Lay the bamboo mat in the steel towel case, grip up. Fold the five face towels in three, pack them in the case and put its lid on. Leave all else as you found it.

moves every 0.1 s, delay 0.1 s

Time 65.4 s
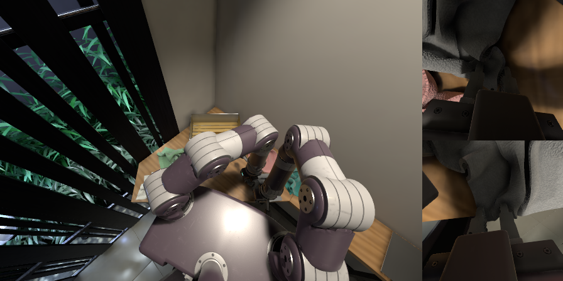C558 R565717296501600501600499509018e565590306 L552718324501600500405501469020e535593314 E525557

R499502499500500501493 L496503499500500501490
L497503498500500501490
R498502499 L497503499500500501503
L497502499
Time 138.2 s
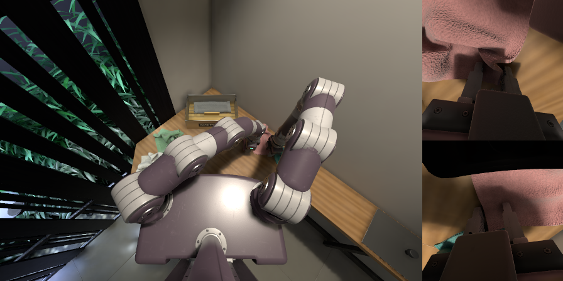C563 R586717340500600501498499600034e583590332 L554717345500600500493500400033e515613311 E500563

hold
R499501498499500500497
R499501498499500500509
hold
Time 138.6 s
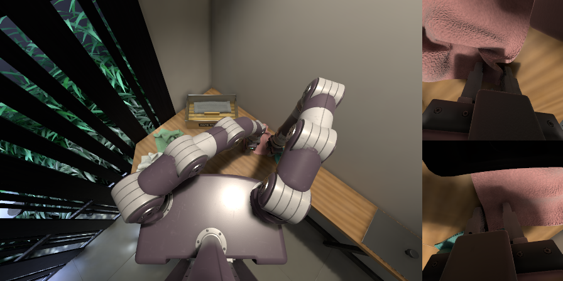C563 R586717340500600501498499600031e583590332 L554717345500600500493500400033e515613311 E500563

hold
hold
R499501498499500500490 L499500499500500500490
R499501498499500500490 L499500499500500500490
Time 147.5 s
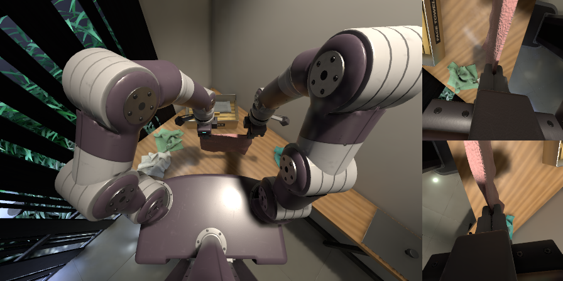C563 R542649328500600500499500600006e548534289 L494649328501600501501501400005e471541287 E500563

R469496489 L466496488
R470497488500500501500e492500491 L467497488e487491489
R476498489e493501493 L473498490e491491494
R483499492e495500496 L480499492e494493497
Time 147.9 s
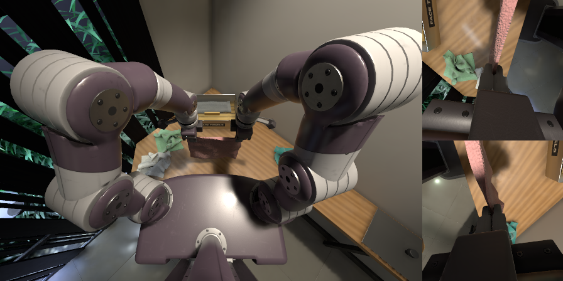C563 R530647324500600500498500600006e544533285 L482647323501600501502501400005e464538281 E500563

R491500496e497500499 L489499496
Re499501501
hold
hold
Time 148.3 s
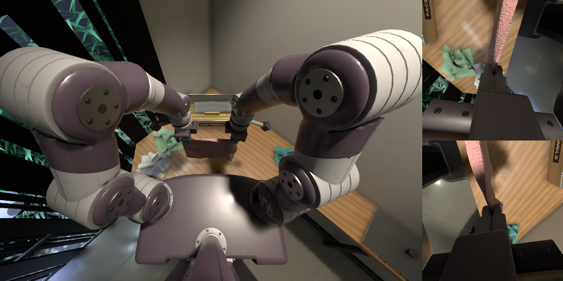C563 R526647322500600500498500600006e542534284 L478647321501600500502500400005e463536279 E500563

hold
hold
hold
hold
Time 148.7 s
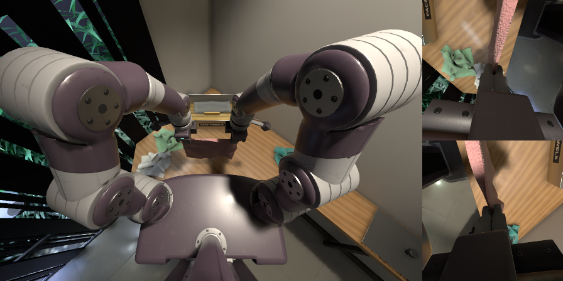C563 R526647322499600500498500600006e542534284 L478647321501600500502500400005e463536279 E500563

hold
hold
hold
hold
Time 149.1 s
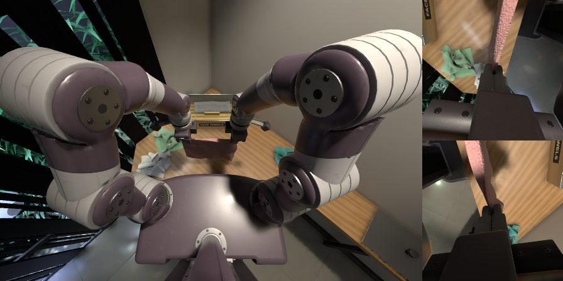C563 R526647322499600500498500600006e542534284 L478647321501600500502500400005e462536279 E500563

hold
hold
hold
hold
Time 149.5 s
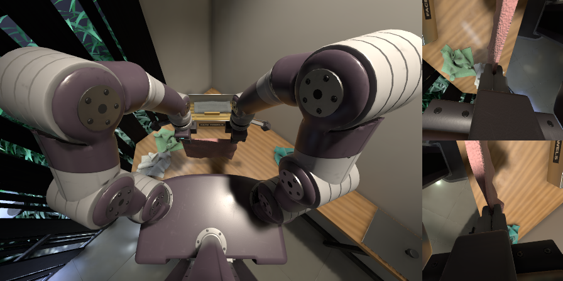C563 R526647322499600500498500600006e542534284 L478647321501600500502500400005e462536279 E500563

hold
hold
hold
hold
R502503494 L500503494
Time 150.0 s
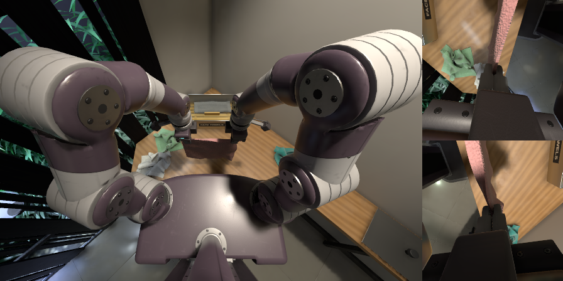C563 R526647322499600500498500600006e542534284 L478647321501600500502500400005e462536279 E500563

R501506487 L500506487
R501510482e500502495 L499509482e502498500
R501513481 L499512481e504498503
R502515485 L500515485
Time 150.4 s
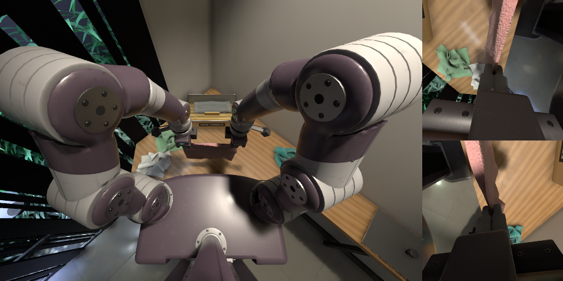C563 R526650317499600500498500600006e542533283 L478650316500600501502501400005e463535279 E500563

R502517491 L500516492
R501518500 L500518500
R501519507 L500519507
R502520513 L499520513
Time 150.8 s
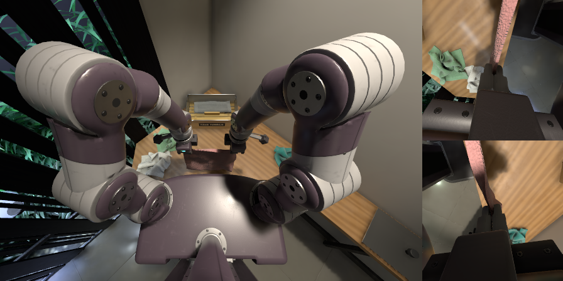C563 R526657315500600500498500600006e540536287 L478657314500600500501500400005e465537283 E500563

R502521516 L499520516
R501521517 L500520517
R501520517 L500519518
R502520518 L499519519
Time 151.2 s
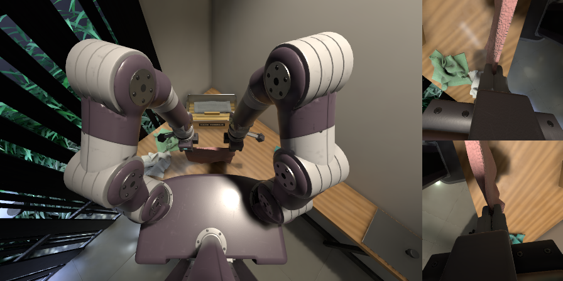C563 R526665321499600500498500600006e536541297 L478665320500600500502500400005e468542294 E500563

R502520520 L499520520
R502520521 L500520521
R502520522 L500520522
R502521522 L500519522
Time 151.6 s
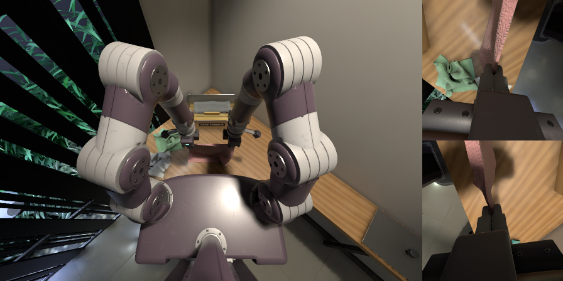C563 R526673329499600499498500600006e534549308 L478673329500600500501500400005e470549304 E500563

R502520522 L500519523
R502520523 L499520523
R502520523 L499520523
R502520522 L499519522
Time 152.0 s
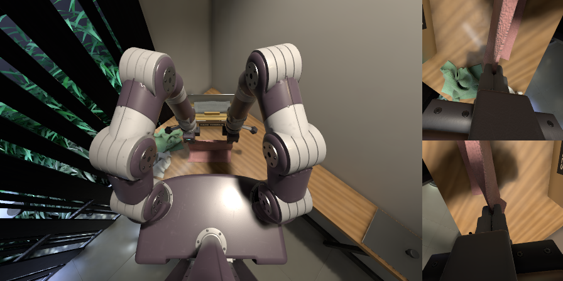C563 R525682339499600499498501600006e533557317 L478682338500600500501500400005e471558314 E500563

R502520522 L500519522
R502520521 L500519522
R502520521 L500519522
R502519522 L499519522
